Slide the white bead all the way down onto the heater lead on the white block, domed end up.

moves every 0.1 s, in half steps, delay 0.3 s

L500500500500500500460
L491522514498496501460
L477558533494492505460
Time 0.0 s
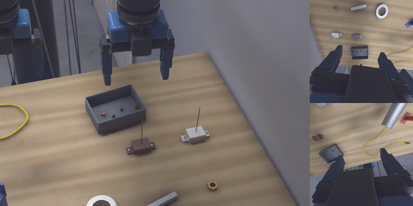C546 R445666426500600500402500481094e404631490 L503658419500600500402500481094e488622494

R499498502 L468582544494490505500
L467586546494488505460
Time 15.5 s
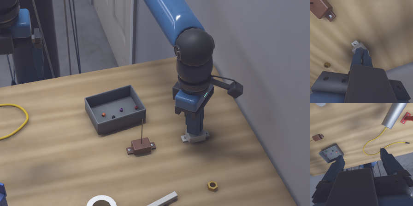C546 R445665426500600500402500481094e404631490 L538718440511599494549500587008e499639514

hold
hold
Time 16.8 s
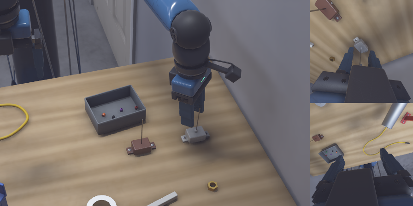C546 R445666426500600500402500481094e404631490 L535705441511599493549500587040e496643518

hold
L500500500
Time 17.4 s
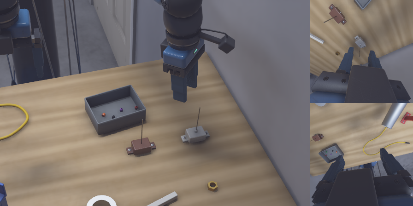C546 R445666426500600500402500481094e404631490 L530692444511599494549500587040e493646521

hold
hold
hold
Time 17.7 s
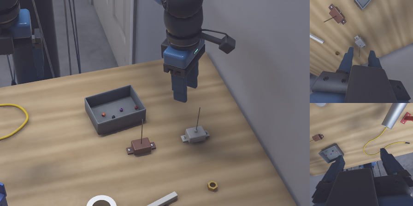C546 R445666426500600500402500481094e404631490 L530692444511599494549500587040e493645521

hold
hold
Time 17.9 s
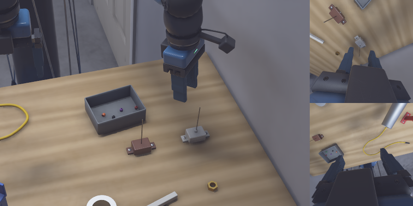C546 R445665426500600500402500481094e404631490 L530692444511599494549500587040e493645521

hold
hold
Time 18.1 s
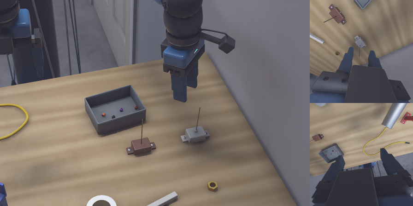C546 R445665426500600500402500481094e404631490 L530692444511599494549500587040e493645521

hold
hold
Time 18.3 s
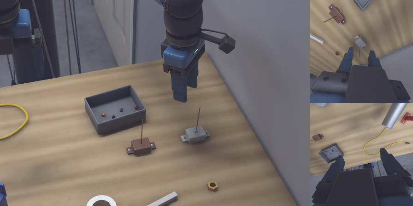C546 R445666426500600500402500481094e404631490 L530692444511599494549500587040e493645521

hold
hold
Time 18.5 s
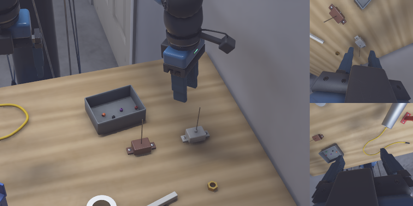C546 R445665426500600500402500481094e404631490 L530692444511599494549500587040e493645521

done
